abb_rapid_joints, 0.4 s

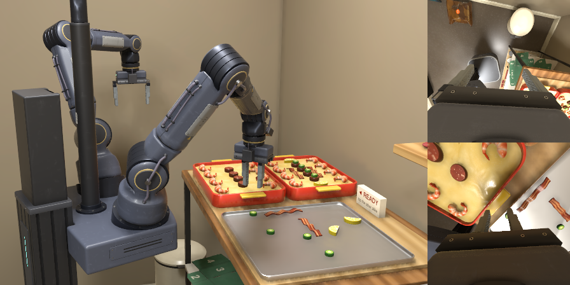R joints 26 25 39 111 -42 61 11, 412 -205 99, 0 0 -100, 43 -90 0, 38. L joints -10 -7 -31 95 -23 84 54, 310 432 265, 0 0 -100, 96 -27 0, 110. Torso joints 518. Base. Camera -488 -1331 601, 54 80 -25, 83 -56 0
T_ROB_R: MoveAbsJ [25.9,25.3,39.5,111.0,-41.5,60.8,10.7], vmax, fine, tool0;
T_ROB_R: g_MoveTo 37.6;
T_ROB_L: MoveAbsJ [-9.6,-7.3,-31.1,95.1,-22.5,83.8,54.0], vmax, fine, tool0;
T_ROB_L: g_MoveTo 110.0;
Set_torso [517.8];
Set_base [0.0,0.0,0.0];

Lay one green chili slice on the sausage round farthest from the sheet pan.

T_ROB_R: MoveAbsJ [44.9,14.8,36.2,116.9,-36.4,53.4,-12.4], vmax, fine, tool0;
T_ROB_L: MoveAbsJ [-9.7,-7.2,-31.0,95.0,-22.5,83.8,54.1], vmax, fine, tool0;
Set_base [-0.1,0.2,0.0];
